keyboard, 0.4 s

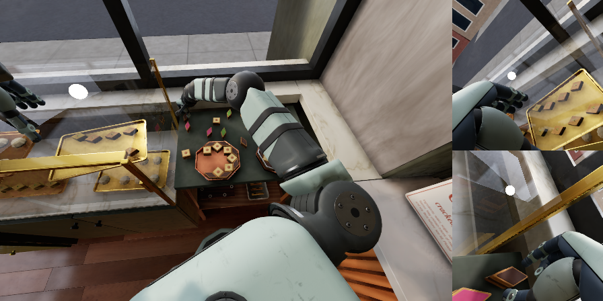R -198 580 569, 0 100 1, -69 0 73, 21, tips 12 16 105, 13 63 105, 5 37 62, -8 34 55. L -352 223 208, 0 100 0, 50 0 -87, 81, tips 13 10 103, 18 -89 104, 3 -89 105, -11 -90 102. Base. Head -30 58. Camera 616, 0 85 53, 100 0 0

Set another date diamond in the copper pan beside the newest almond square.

R> a1 f1 w3 x1
